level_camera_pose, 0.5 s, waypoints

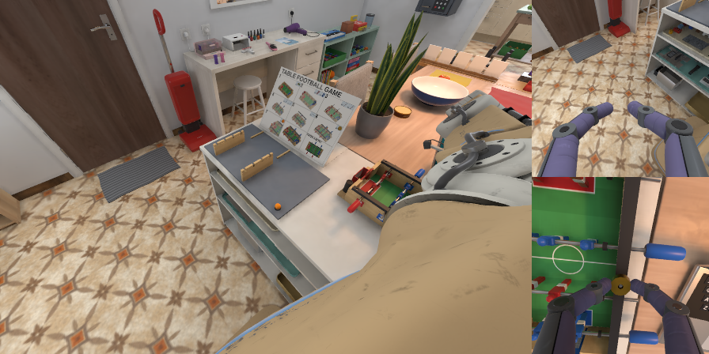R 572 554 477, 0 100 0, 71 0 71, 20, tips 0 -18 146, 0 19 147. L -544 437 -26, -7 64 76, 100 0 9, 17, tips 0 17 146, 0 -17 146. Base. Head -40 48. Camera 654, 0 74 67, 100 0 0
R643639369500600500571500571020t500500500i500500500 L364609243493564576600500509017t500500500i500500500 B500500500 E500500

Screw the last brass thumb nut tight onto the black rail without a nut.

R643639369500600500486500599033t500493499i500505500 E502500
